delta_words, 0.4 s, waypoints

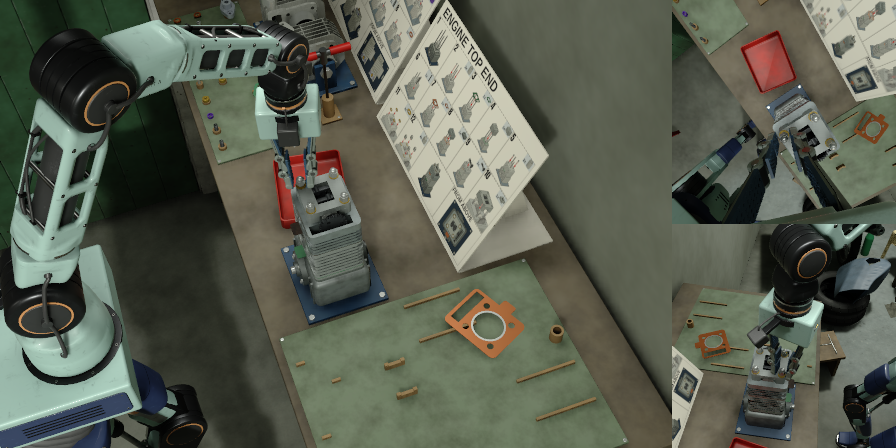R -141 1213 1008, 1 100 0, 100 -1 1, 21. Base. Camera 1469, -5 80 60, 100 7 0

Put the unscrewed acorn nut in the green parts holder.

R right 1 cw 55 B501500500
